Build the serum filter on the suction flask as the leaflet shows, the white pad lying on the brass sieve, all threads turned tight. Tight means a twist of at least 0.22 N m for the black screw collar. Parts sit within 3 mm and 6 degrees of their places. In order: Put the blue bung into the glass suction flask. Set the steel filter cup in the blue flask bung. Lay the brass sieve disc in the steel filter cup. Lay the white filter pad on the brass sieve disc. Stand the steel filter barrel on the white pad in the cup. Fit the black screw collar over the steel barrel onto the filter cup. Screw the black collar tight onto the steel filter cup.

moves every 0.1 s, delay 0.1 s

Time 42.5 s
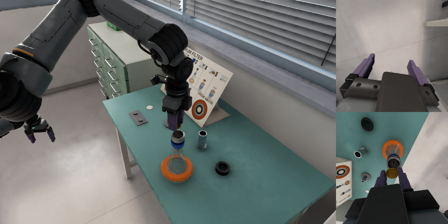C538 R507624387499600500450500413034e445529421 L331713458500600500600500507094e295653375

R503508494
R501506497
hold
hold
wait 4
R500504501
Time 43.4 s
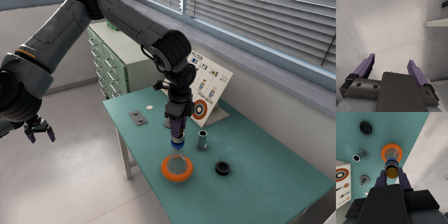C538 R509626384500600500450500413034e449531419 L331713458500600500600500507094e295653375

R500508502
R500507501
R499504500
R500503499
R500503500500499500524
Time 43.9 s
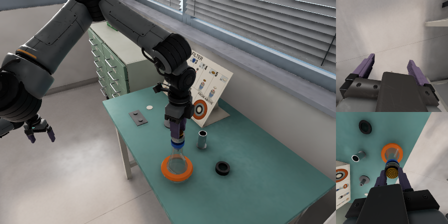C538 R509629385500600500450500413034e449532420 L331713458500600500600500507094e295653375

R500502500
hold
hold
hold
hold
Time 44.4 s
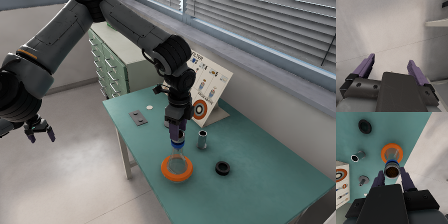C538 R509630385500600500451500413053e449532420 L331713458500600500600500508094e295653375

hold
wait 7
R499493504
R497487510
R494488521
R490493532
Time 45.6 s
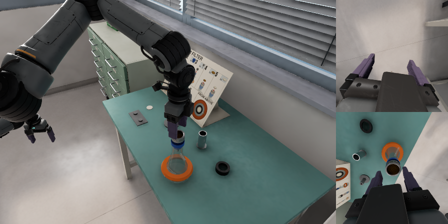C538 R508627387500600500451500413058e447531420 L331713458500600500600500507094e295653375

R487500541
R485505546
R484510548e475501512
R484514548e478503511
R485518547e481507511
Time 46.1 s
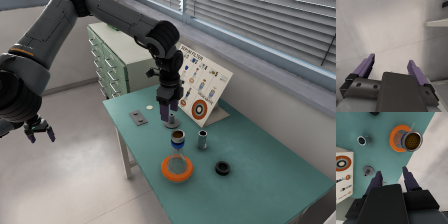C538 R500629412499600500451500413058e431531428 L331713458500600500600500508094e295653375

R486520546500500500492
R486521545
R485522545
R486522545
R486521545e492511507
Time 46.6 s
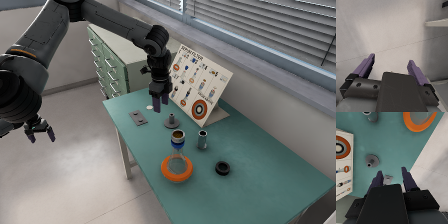C538 R492639435499600499451499413050e425537433 L331713458500600500600500507094e295653375

R486521545501500499500e494511506
R485522546
R485522545
R486521545
R486522545
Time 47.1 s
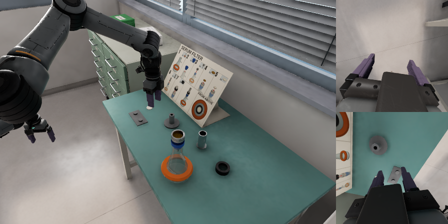C538 R482652463500600500451500413050e422547438 L330713458500600500600500507094e295653375

R486522543
R488520540
R489518537
R491517532e508525503
R492516527e506529503
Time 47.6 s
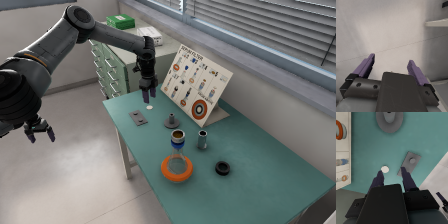C538 R475663484500600500451500413050e425557440 L331713458500600500600500508094e295653375

R493515522e505529502
R494515517e506525500
R497514510e506518499
R499511504e504513500
R500507501e502508500 Le500500500
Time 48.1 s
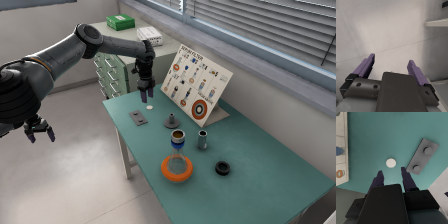C538 R472671495500600500451500413050e429571440 L330713458500600500600500507094e295653375

hold
hold
hold
hold
hold
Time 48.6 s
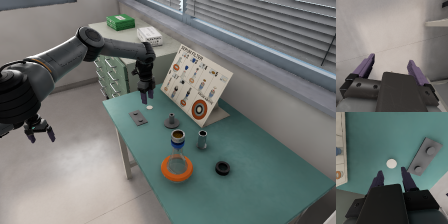C538 R472673495500600500451500413050e429573440 L331713458500600500600500508094e295653375

hold
R503508498
R505516497
R505520497e508520497
R503519498e507520497
R501516499
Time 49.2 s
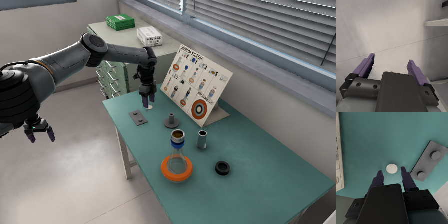C538 R474680494500600500451500413050e431578439 L331713458500600500600500507094e295653375

R500512500
R500507501
R500503500
R500501500
hold
